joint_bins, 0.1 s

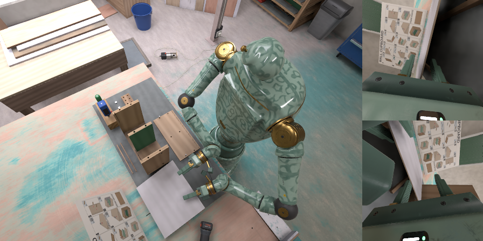R joints 64 -9 -108 83 24 -106 48, 476 140 129, 93 14 -34, 34 5 94, 60. L joints 37 57 -81 109 -29 -58 40, 502 257 82, 95 -12 -29, -30 -5 -95, 40. Torso joints 370. Base. Camera 609 320 1183, -22 -39 -89, -90 43 4

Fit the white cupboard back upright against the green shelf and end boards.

128 128 128 128 128 128 128 139 128 128 128 128 128 128 128 0 128 128 128 128
